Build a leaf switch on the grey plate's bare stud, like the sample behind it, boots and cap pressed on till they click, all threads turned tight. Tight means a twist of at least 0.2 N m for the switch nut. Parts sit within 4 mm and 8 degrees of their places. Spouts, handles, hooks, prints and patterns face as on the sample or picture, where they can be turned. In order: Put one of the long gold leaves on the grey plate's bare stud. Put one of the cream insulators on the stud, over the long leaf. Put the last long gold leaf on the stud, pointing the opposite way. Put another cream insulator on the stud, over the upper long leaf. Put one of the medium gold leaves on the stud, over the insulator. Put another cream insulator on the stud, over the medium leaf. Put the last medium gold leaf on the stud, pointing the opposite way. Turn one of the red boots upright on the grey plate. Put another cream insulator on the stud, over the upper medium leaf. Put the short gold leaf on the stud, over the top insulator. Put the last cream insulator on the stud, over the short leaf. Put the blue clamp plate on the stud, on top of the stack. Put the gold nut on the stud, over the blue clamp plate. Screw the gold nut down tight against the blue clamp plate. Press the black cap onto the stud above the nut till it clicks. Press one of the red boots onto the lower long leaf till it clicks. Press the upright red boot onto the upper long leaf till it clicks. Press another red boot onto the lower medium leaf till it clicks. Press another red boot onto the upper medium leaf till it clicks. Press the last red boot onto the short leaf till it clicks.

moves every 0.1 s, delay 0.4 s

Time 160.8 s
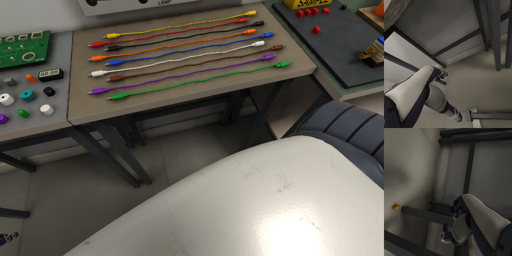C561 R565717328541564565416500554018t517524607i517570608m506543574r490541566l479539559e600610282 L381648236500600500556500417096t515512623i521394624m504394625r487393622l472396602e381546154 E466560

R500503499 L500502500
R500507499e499506500 L500507500e500506501
R500512500e500512500 L500513500e500512500
R500517501e501518500 L500518500e500518500
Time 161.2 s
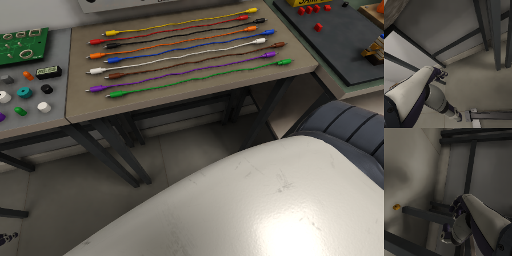C561 R565717329541564565416500554018t517524607i517570608m506543574r490541566l479539559e600610282 L381648236500600500556500417096t515512623i521394624m504394625r487393622l472396602e381546154 E466560

R500522500e499522500 L500522500e500521500
R500527500e496525499 L500526500e498524502
R499526500e496524499 L500526500e498524502
R500523500e498522500 L500523500e499522501
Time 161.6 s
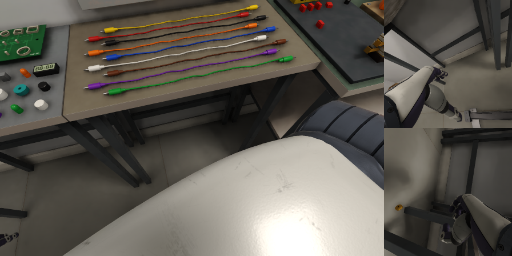C561 R565718329541564565416500554018t517524607i517570608m506543574r490541566l479539559e600610282 L381649236500600500556500417096t515512623i521394624m504394625r487393622l472396602e380546154 E466560

R500519500e501519500 L500519500e500519499
R500519500e501519500 L500519500e500519500
R500520500e500520500 L500520500e500520500
R500520500e500520500 L500520500e500520500
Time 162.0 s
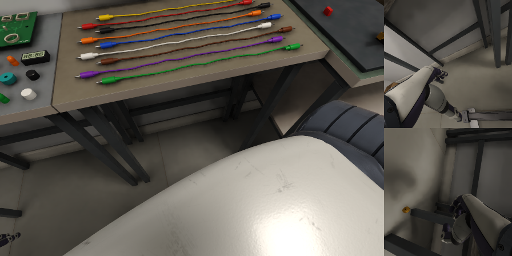C561 R565720328541564565416500554018t517524607i517570608m506543574r490541566l479539559e599611281 L381651236500600500556500417096t515512623i521394624m504394625r487393622l472396602e380547155 E466560

R500519500e501519500 L500519500e501519499
R501520500e501520500 L500520500e500520499
R500521500e501521500 L500521500e500521500
R500522500e500522500 L500522500e500522500
